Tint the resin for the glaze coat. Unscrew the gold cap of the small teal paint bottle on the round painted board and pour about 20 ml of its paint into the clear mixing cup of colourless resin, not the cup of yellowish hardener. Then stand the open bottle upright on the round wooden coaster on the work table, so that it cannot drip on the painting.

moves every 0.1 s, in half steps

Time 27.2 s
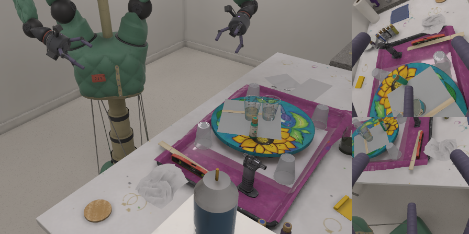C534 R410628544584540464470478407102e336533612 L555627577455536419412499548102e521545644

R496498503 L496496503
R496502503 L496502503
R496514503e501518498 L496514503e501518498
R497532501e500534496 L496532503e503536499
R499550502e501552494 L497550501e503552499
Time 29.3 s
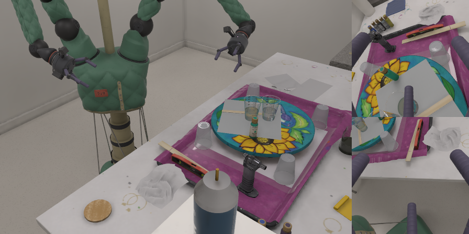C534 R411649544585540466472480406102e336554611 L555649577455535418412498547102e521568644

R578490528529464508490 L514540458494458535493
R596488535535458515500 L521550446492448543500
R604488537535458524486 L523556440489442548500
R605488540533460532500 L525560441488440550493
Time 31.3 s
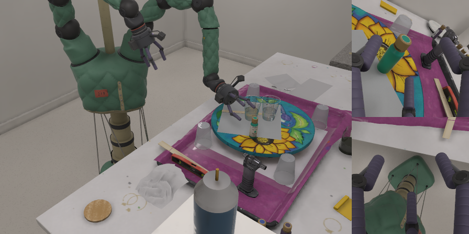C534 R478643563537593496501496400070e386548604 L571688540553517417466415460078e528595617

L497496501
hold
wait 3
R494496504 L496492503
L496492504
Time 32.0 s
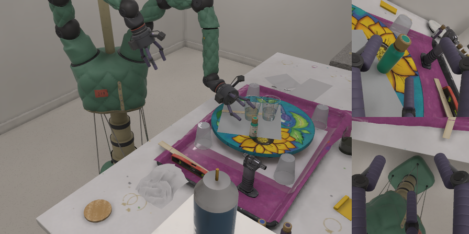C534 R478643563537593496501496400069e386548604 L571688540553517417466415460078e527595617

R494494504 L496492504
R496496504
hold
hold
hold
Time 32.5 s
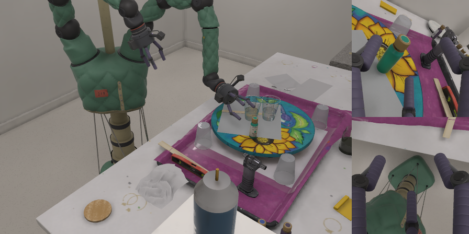C534 R478643564537593496501496400069e386548604 L571688540553517417466415460078e527594617

L501506498500500500479
L504520493
L508538484
L514552478
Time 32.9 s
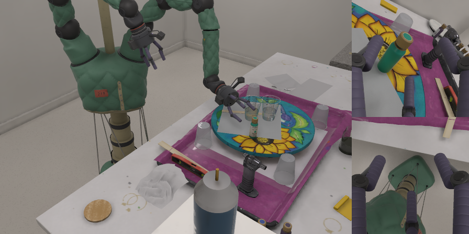C534 R478643564538593496501496400069e386548604 L572690539553518417466415460076e528597616

L516562472
L517562471
L517550471
R496496503 L517536471
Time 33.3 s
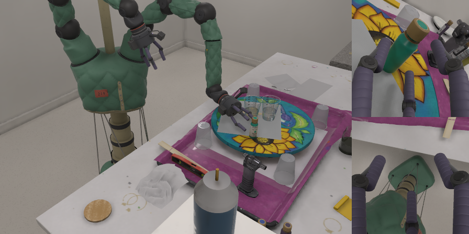C534 R478643564537593496501496400069e386548604 L575701534553517417466415460057e531608612

L519524471
L515518474
L513512479
L507508486
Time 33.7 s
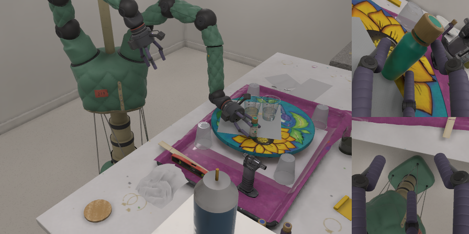C534 R478643564537593496501496400069e386548604 L578705529553517417466415460057e531613609

L504502493
hold
hold
L497496501500500500480
hold
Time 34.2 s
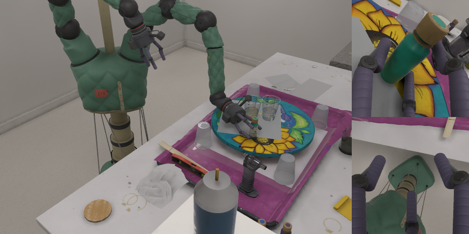C534 R478643564537593496501496400069e386548604 L579706528553517417466415460057e531614608

hold
hold
hold
hold
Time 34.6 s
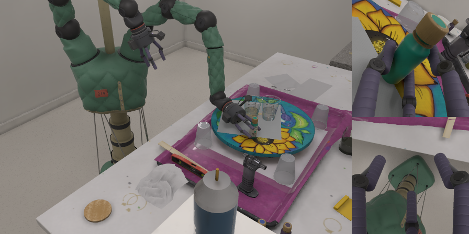C534 R478643564537593496501496400069e386548604 L579706528553517417466415460044e531614608

hold
L498496504500500500492
hold
hold
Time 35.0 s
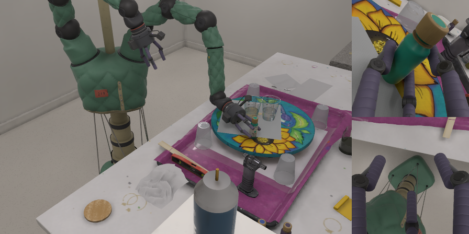C534 R478643564537593496501496400069e386548604 L579706528553517417466415460043e531614608

hold
R499498502 L497486501
R503498504 L496470503
R509502505500502500500 L497444501
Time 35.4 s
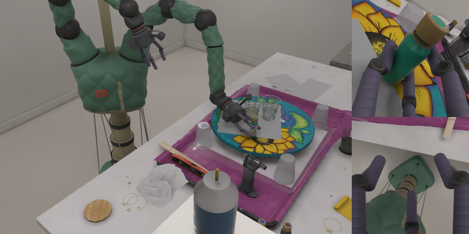C534 R478643564537593496501496400069e386548604 L579704528553518417466415460043e531613608

R517504506502504501500 L494422504
R525506508503506499500 L480404512500504496500
R532508507503508499497 L459402524499508493500
R536510509503510499500 L428420540502514487500
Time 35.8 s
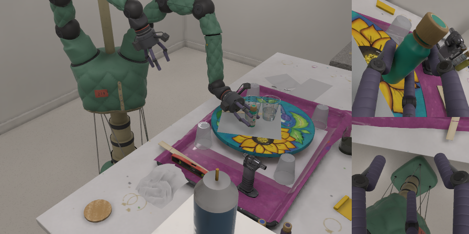C534 R483645564537593496497497400069e389549603 L575690530552517416463416461043e529601612

R540512509503510499496 L403440554501520485500
R542514510504510500500 L385460563503524481500
R544514511505510498497 L376470567502526479500
R545514509504510497500 L373476570502528479500
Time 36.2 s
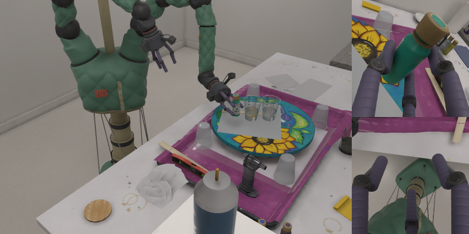C534 R490647566537593497492500400064e396552603 L558684540542514411450421464043e525592618

R543512508504510497500 L370476571502528479500
R542512510503510499500 L370476571502528479500
R542512510503510499497 L370476571502528479500
R540512509503510499500 L370478571502528479500
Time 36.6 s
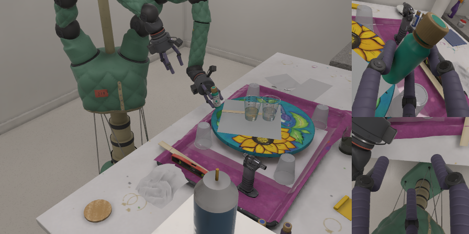C534 R497650567537593496487501401061e402555602 L540681550532512406438427470043e523588624

R536510509503510499500 L370478571502528479500
R529508508503508499500 L376480567501528480500
R523506507503506499500 L388480562500526482500
R515504505 L410484549500520487500
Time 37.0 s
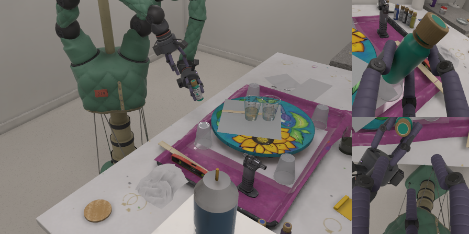C534 R503652568537593496482503402061e407557602 L518678562517510402426436480043e522586631

R510502503 L435488535501514489504
L462492521
L481494511
hold
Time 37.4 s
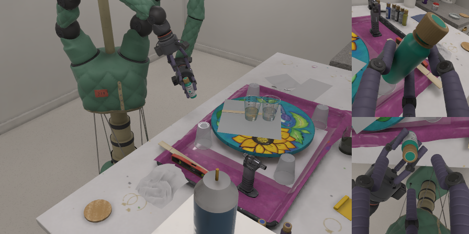C534 R504652568537593496481504402061e408558602 L512677565513510401423438483043e521586633

hold
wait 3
R501504503500502500480
R506516501
R513532500
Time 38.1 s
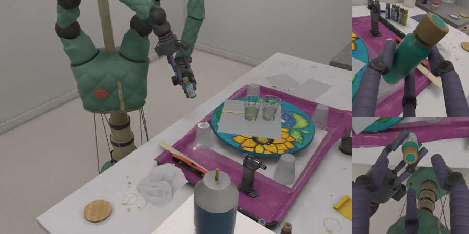C534 R504653568537593496481504402061e409559602 L512677565513510401423438484043e521586633

R519544498
R519544498
R514538498
R508526502
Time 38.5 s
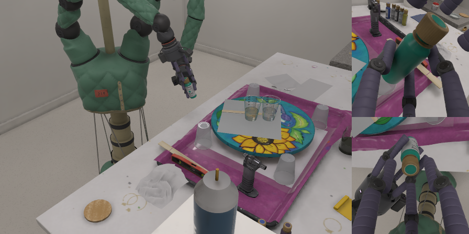C534 R508660567537593496481504402041e413563600 L512677565513510401423438483043e521586633

R504516502
R501508503
hold
R499498502
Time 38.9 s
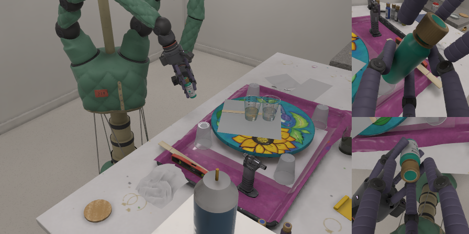C534 R508663567537593496481504402041e415564599 L512677565513510401423438484043e521586633

R499496502500500500460
hold
hold
hold
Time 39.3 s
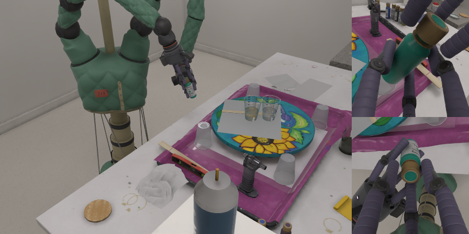C534 R509663567537593496481504402034e415564599 L512677565513510401423438484043e521586633

hold
hold
R496496503498496499500
R496496503491478500500
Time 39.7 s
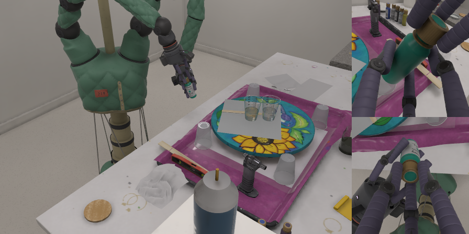C534 R509663567537593496482503402023e415564599 L512677565513510401423438483043e521586633

R496496503482456500500
R496498503468420502500
R496496503455392504500 L497496501503504499500
R496496503448374505500 L496496503503506499500
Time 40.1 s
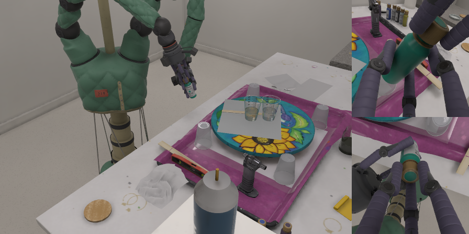C534 R508663567537593497524487404023e414564599 L512677565514509401423438484043e521586633

R496496503445366506500
R496496503445364506500
R497496501444364505500
R497496501444364505500 L497496501501498498500
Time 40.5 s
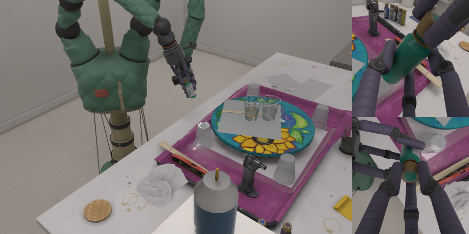C534 R508663567538592497582465454023e414564599 L512677565512510401423438485043e521586634

R497496501444364505500
R496496503443364507500
R496498503444364505500
R496496503442364504500
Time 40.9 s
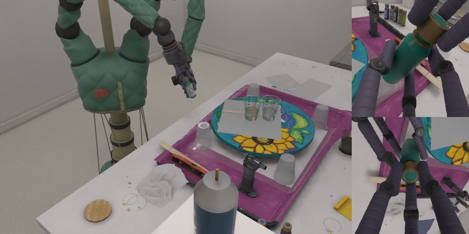C534 R508663567538593498587465534023e414564599 L512677565512509401423438485043e521586633

R496496503442366504500
R497496501442366504500
R497498501441366506500
R499498502441364506500 L499498502504498500500
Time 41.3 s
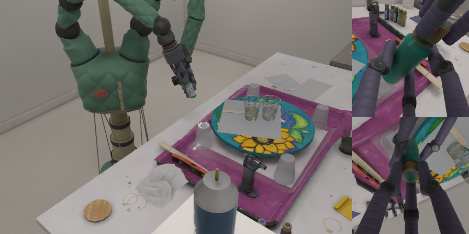C534 R508662567538593498537487592023e414564599 L512677565512509401423438485043e521586633

R499496502442364504500
R496496503442364504500
R496496503442366504500
R496496503442366504500
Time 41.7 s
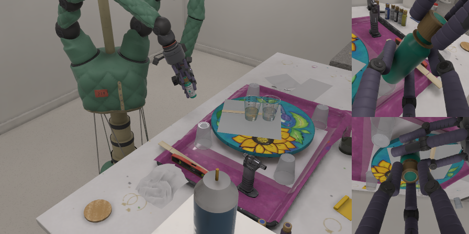C534 R508662567537593497463517591023e414564599 L512677565513509401423439484043e521586633

R496496503442364504500
R496496503444364505500
R497496501444364505500
R497496501445366503500
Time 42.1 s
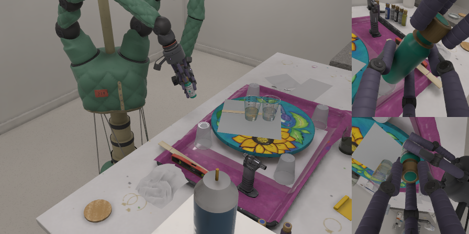C534 R508662567537593497416535542023e414564599 L512677565513510401423439484043e521586633

R496496503443364502500
R496496503443364502500
R496494503445366503500
R496496503451382504500
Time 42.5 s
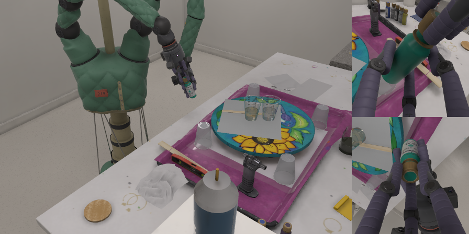C534 R508662567538593496417532454023e414564599 L512677565513511401423439483043e521585633

R496494503460402504500
R496492503474434503500
R494488504
R494488504
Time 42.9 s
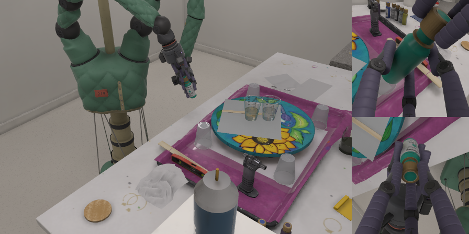C534 R508661567537593497439522424023e414564600 L512677565513511401423439483043e521585633

L496496503498500499500
hold
hold
hold
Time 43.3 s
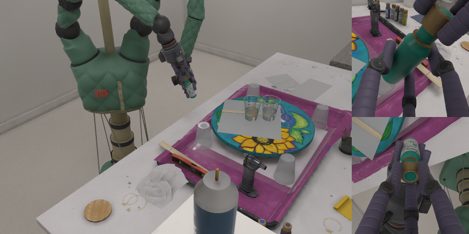C534 R508661567537593497440522423023e413563600 L512677565513510401423439484043e521586633

R492482503
R482470500
R462464486501506503500 L497496501
R438472467503512508500 L499496502
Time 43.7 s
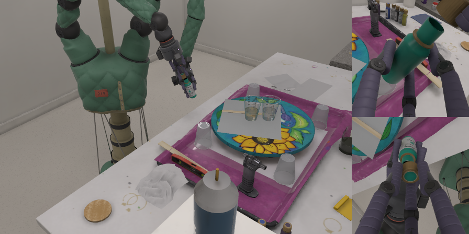C534 R505658567537593497439521424023e411561600 L512677565513510401423439484043e521586633

R419494443504520513500 L511494501499498502500
R407522426507526517500 L529488501500496504500
R399542416508530520500 L561482499502492510500
R398550410508532520500 L590474499503488513500
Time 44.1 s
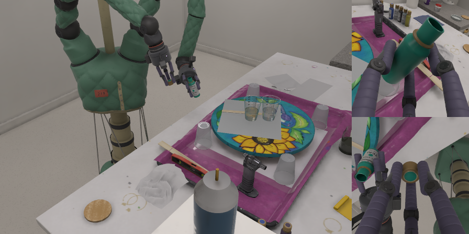C534 R490661554528596496427518435023e405561595 L518676565515511402425436481043e521584634

R398552410505532521500 L614468500503486517500
R398554410505532521500 L626464499503484517500
R400562414506530519500 L632462500503482517500
R405574418506528519500 L635462499503480517500
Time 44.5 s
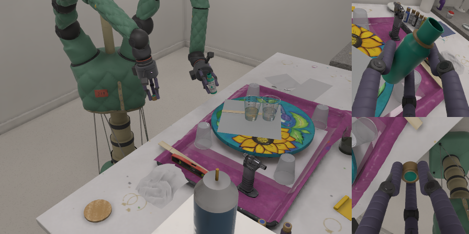C534 R474671539516599496415512449023e401566586 L539671564522514404434430474043e520577637

R414588427505526516500e496552433 L637464500503482517500
R425602435504522513500 L634466501504482515500
R436614445504518511500 L635472503504484509500
R444620451502514510500 L633478507507486504500
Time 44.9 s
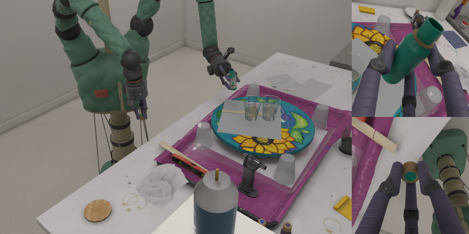C534 R462688528508600498409507460023e400575576 L561667564530518406442426467043e520573639

R447624455503514508500 L630484509509488496500
R447626458503512508500 L629490511510490489500
R447626458501512507500 L628496513511492483500
R449626459501512507500 L627500515510494480500
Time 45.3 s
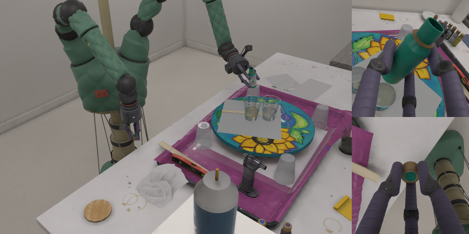C534 R454708521504600499406503467023e401589567 L582666565535521409440431460043e524574639

R453622460501512507500 L627502515511494479500
R459616466501510507500 L624502516512494477500
R469596478 L615508516515494474500
R481572488499504502500 L604514517517496471500
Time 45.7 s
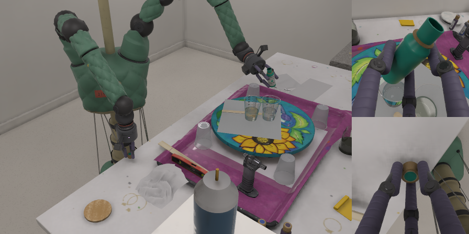C534 R448727515500600500404500472023e401605560 L603668567540523411432442454043e530581639

R490546497 L575526516520496465500
R495526502 L547534513522498462500
R496512503 L523542512523498460500
R497504501 L513546509525498459500
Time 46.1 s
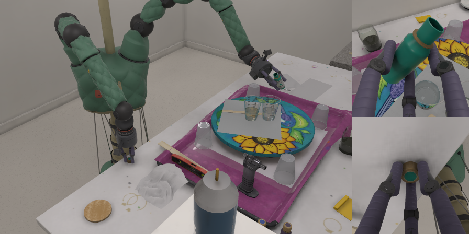C534 R447732515500600500404500472023e401610559 L611673569545524414424460449043e534587639

L512546511525498459500
L511546510525500459500
L511544510523500460500
L509538509521500463500
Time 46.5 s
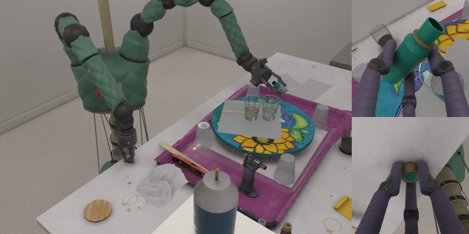C534 R447732515500600500404500472023e401610559 L614682570552524418417489445043e536593638

L506528505516500472500
R497502501500500500527 L504518504512500481500
L501508503508500488500
hold
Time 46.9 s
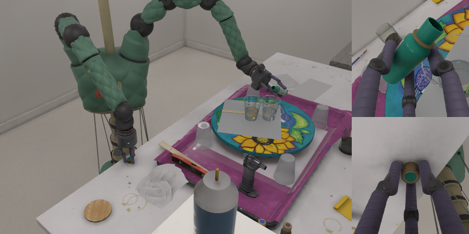C534 R447732515500600500404500473027e401610559 L615685571554524419417501444043e537597637

R498500504
hold
hold
hold
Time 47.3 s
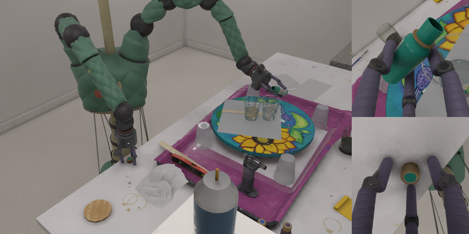C534 R447732515500600500404500472050e401610559 L615685571555524420417503444043e536597637

L496496503
hold
hold
hold
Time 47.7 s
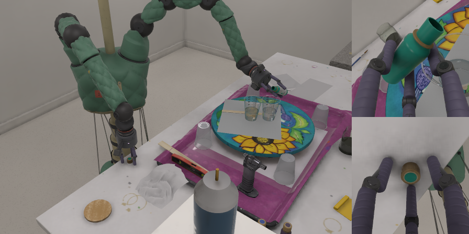C534 R448732515500600500404500472050e401610559 L615685571555524420417503444043e536597637

hold
hold
hold
hold
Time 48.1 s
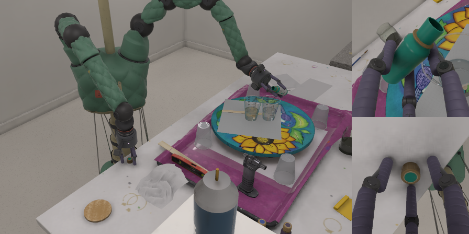C534 R448732515500600500404500472050e401610559 L615685571555524420417503444043e536597637

hold
hold
hold
hold
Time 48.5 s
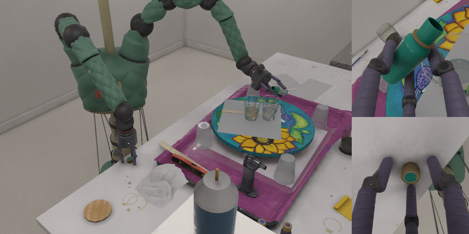C534 R448732515500600500404500472050e401610559 L615685571555524420417503444043e536597637

hold
hold
hold
hold
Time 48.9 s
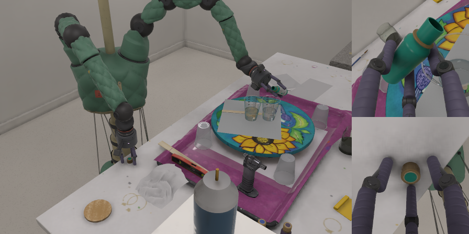C534 R448732515500600500404500472050e401610559 L615685571555524420417503444043e536597637

hold
hold
hold
hold
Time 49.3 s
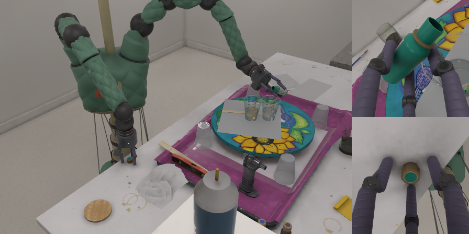C534 R448732515500600500404500472050e401610559 L615685571555524420417503444043e536597637

hold
hold
hold
hold
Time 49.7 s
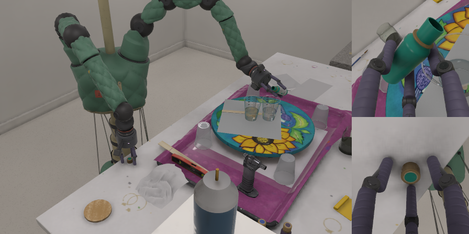C534 R448732515500600500404500472050e401610559 L615685571555524420417503444043e536597637

hold
hold
hold
hold
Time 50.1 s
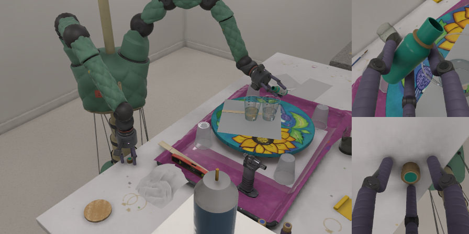C534 R448732515500600500404500472050e401610559 L615685571555524420417503444043e536597637

hold
hold
L499494502499500497500
R497488501 L501492503505500489500
